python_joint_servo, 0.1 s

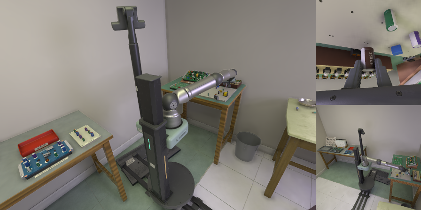R joints 28 76 51 40 -20 41 -44, 879 -78 51, 61 37 -70, -51 86 0, 23. Torso joints 466. Base. Camera -602 -510 607, 63 61 -47, 66 -75 -8
arm.servo_j([0.485, 1.318, 0.893, 0.696, -0.345, 0.718, -0.776])
arm.gripper.move(0.023)
torso.move(0.466)
base.move(0.000, 0.000, 0.000)

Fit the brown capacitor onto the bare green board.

arm.servo_j([0.496, 1.244, 0.851, 0.818, -0.348, 0.638, -0.673])
arm.gripper.move(0.000)
